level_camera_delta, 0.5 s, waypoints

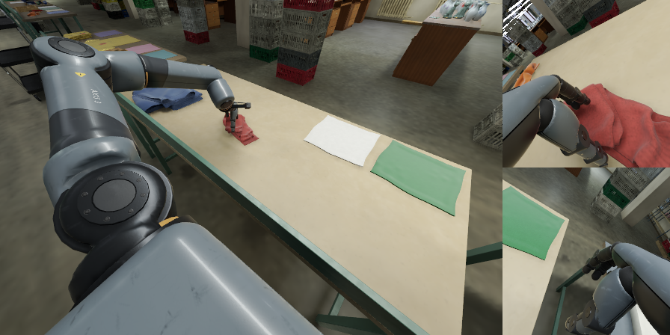R 583 311 75, 0 100 0, 84 0 54, 70, tips 17 4 123, 27 90 125, 6 90 124, -16 90 121. L -82 461 660, 0 100 6, -1 6 -100, 77, tips 17 -2 126, 28 -94 127, 6 -98 125, -17 -100 121. Base. Head 38 50. Camera 1311, 0 77 64, 100 0 0

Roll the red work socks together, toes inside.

R500500500500500500501t500500500i500501500m500500500r500500500 L500520498501500500511t500508498i500493498m500498500r500500500 B500500500
